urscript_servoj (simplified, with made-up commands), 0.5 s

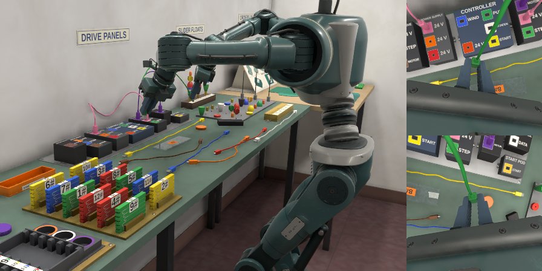R joints 102 29 -109 108 70 -75 57, 502 -104 952, 42 -8 -90, 38 -89 26, 13. L joints 89 36 -101 100 58 -62 47, 568 119 925, 53 -10 -84, -42 -90 -16, 13. Torso joints 391. Base. Camera -245 1430 1282, 40 -88 -28, -90 -42 4
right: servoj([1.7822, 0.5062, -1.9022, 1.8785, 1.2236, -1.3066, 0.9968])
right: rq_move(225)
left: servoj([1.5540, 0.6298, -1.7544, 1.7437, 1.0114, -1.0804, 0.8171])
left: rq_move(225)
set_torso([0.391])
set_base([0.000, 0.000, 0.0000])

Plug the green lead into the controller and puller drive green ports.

right: servoj([1.6612, 0.5966, -1.8680, 1.7445, 0.8802, -1.0984, 1.3161])
right: rq_move(255)
left: servoj([1.4530, 0.2939, -1.7117, 1.2679, 0.8002, -0.9942, 1.1336])
left: rq_move(255)
set_base([0.000, 0.000, -0.0001])
